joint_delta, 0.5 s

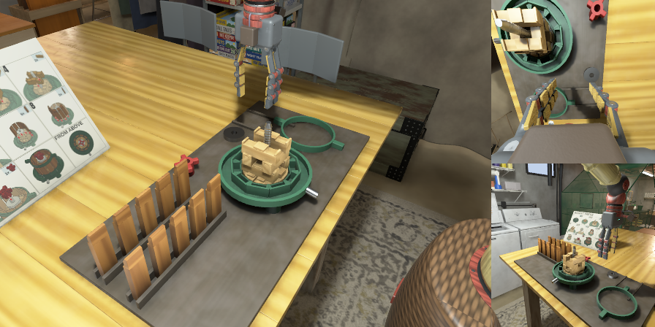R joints 5 17 22 79 0 62 -102, 655 -49 166, -1 0 -100, 99 13 -1, 72. Torso joints 276. Camera 196 548 558, 49 -60 -63, -76 -64 2

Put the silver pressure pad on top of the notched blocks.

R495626507412503448503500
